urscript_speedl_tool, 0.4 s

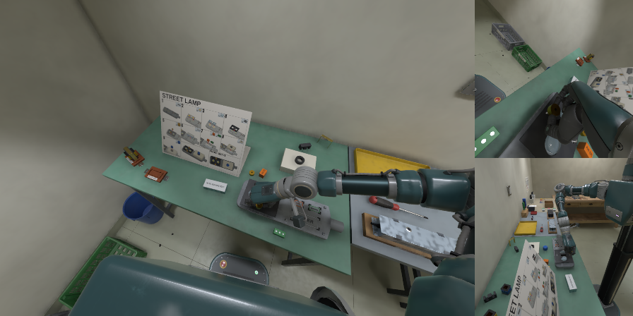R 79 596 196, -1 100 2, -99 -2 10, 10, tips 17 29 107, 18 64 108, 6 45 63, -10 43 56, -22 42 51. Base. Camera 1511, 0 82 57, 100 0 0

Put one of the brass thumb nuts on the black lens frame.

speedl(in_tool([0.000, -0.002, 0.018, 0.00, -0.02, 0.00]), a=5)
rq_move(255)
set_thumb([0.000, 0.000, 0.000])
set_index([0.000, 0.000, 0.000])
set_middle([0.000, 0.000, 0.000])
set_ring([0.000, 0.000, 0.000])
set_little([0.000, 0.000, 0.000])
set_base([0.000, 0.000, 0.000])
